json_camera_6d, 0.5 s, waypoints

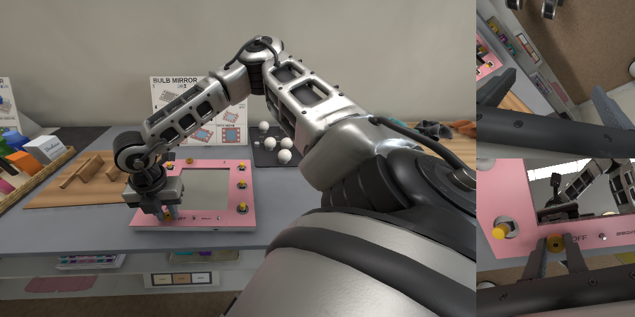R -185 149 418, 0 77 64, 100 -6 7, 25. L -321 63 -29, 0 77 63, -68 47 -57, 110. Base. Head -48 39. Camera 426, 0 -77 -63
{"right": {"position": [-0.185, 0.149, 0.418], "rotation": [-0.094, -0.635, 0.767, 0.996, -0.061, 0.072], "gripper": 0.025}, "left": {"position": [-0.321, 0.063, -0.029], "rotation": [0.737, 0.429, -0.522, -0.675, 0.468, -0.570], "gripper": 0.110}, "base": [0.000, 0.000, 0.000], "head": [-0.830, 0.688]}

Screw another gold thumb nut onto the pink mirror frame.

{"right": {"position": [-0.185, 0.150, 0.419], "rotation": [-0.081, -0.633, 0.770, 0.997, -0.052, 0.061], "gripper": 0.037}, "left": {"position": [-0.321, 0.063, -0.029], "rotation": [0.738, 0.428, -0.522, -0.675, 0.469, -0.570], "gripper": 0.110}, "base": [0.000, 0.000, 0.000], "head": [-0.829, 0.688]}
